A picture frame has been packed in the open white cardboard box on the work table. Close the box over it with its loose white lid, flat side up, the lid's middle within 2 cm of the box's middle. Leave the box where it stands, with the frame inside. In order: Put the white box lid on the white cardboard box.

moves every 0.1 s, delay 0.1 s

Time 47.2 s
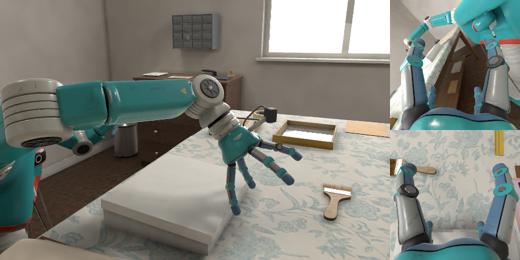C516 R533565389562574474424548456126t500417617i583500617m500583617r417500617e436526370 L416573552492507401401490508126t500573623i573500623m500427623r427500623e364613595

R496507501
R495504501
R495501501
R495499502
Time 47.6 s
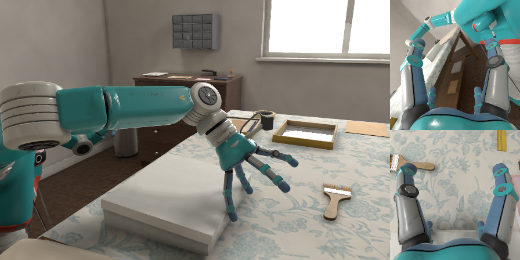C516 R532568390561574473424548456126t500417617i583500617m500583617r418500617e436526369 L416573552492507401401490508126t500573623i573500623m500427623r427500623e364613595

R495499502
R495499501r499500500
R496498501
hold
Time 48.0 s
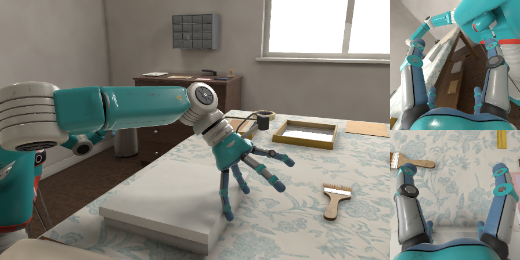C516 R530568390561574473423548457126t500417617i583500617m500582617r418500618e435526368 L416573552492507401401490508126t500573623i573500623m500427623r427500623e364613595

Rr498500499
hold
Rm500501500
hold
R500495499
R502490499r497500498
R502482499500500499500r499500499
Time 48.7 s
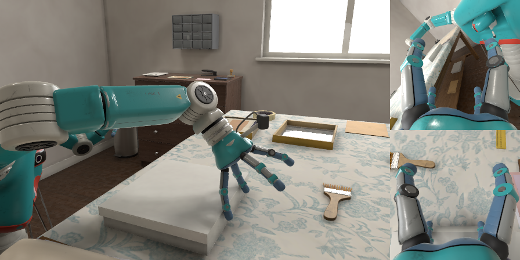C516 R531566390561574473423547456126t500417617i583500617m500584617r417500617e435526369 L416573552492507401401490508126t500573623i573500623m500427623r427500623e364613595

R500476499499500498500
R496469501499500498500r501500501
R492465503499501498500e494489502
R486464506499501497500e491487500
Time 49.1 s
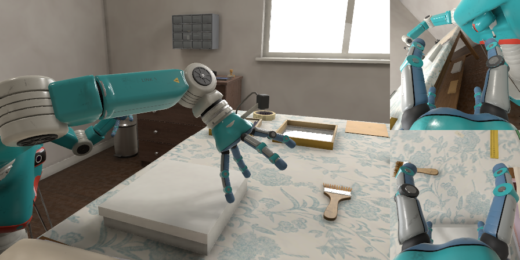C516 R530554391563572472425549456126t500417617i583500617m500583617r416500617e434523369 L416573552492507401401490508126t500573623i573500623m500427623r427500623e364613595

R480463510498501496500
R475464512498502496500
R472464513498502496500
R472466513498502497500
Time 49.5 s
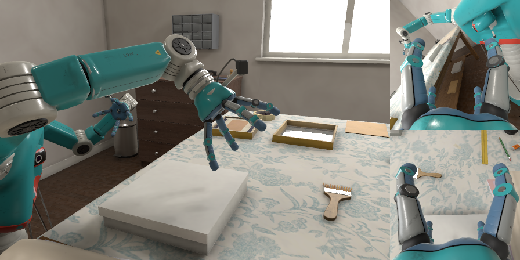C516 R520539396567568469427552456126t500417617i583500617m500583617r417500617e429518368 L416573552492507401401490508126t500573623i573500623m500427623r427500623e364613595

R475469512498502497500
R479474511499502497500
R484480508
R491488504
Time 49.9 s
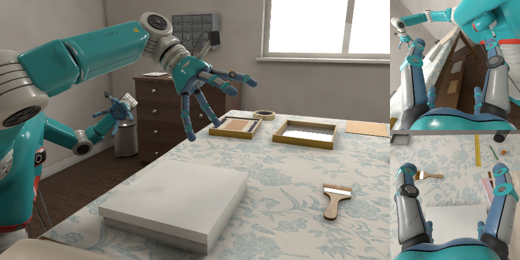C516 R511528400569565466428554457126t500417617i583500617m500583617r417500617e426515368 L416573552492507401401490508126t500573623i573500623m500427623r427500623e364613595

R497496501499500500500
R499499500
hold
hold
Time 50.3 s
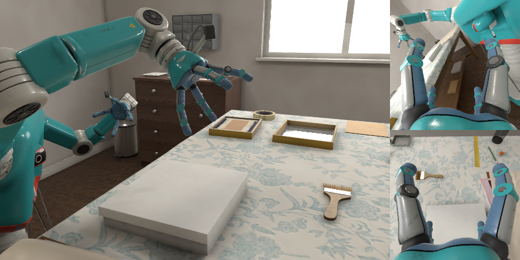C516 R510528400569564466428554457126t500417617i583500617m500583617r417500617e426515368 L416573552492507401401490508126t500573623i573500623m500427623r427500623e364613595

hold
hold
hold
hold
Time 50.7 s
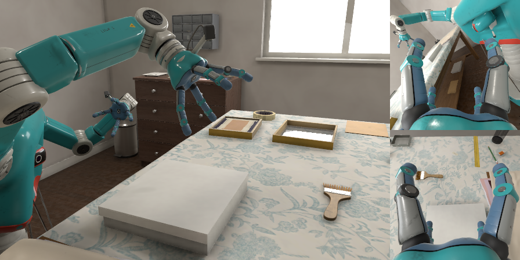C516 R510528400568564466428554457126t500417617i583500617m500583617r417500617e426515368 L416573552492507401401490508126t500573623i573500623m500427623r427500623e364613595

hold
hold
hold
hold
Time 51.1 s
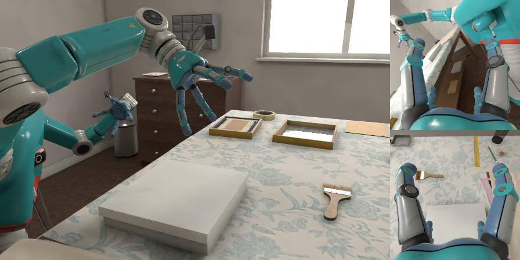C516 R510528400568564466428554457126t500417617i583500617m500583617r417500617e426515368 L416573552492507401401490508126t500573623i573500623m500427623r427500623e364613595

done
